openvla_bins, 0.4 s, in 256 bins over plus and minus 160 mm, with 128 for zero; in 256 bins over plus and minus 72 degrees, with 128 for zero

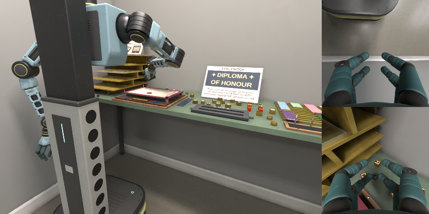R -101 -249 1376, -22 30 93, 97 -6 24, 29, tips 18 -22 131, 19 22 131, -19 14 131, -19 -14 131. L -688 302 1007, -9 99 11, -38 7 -92, 25, tips 18 21 131, 19 -21 131, -19 -21 131, -19 21 131. Base. Camera 1074, 2 -96 -29

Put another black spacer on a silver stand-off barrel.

101 148 100 128 110 123 65 128 128 128 128 128 128 128 128 128 128 128 128 128 128 128 128 128 128 58 128 128 128 128 128 128 128 128 128 128 128 128 128 128 128
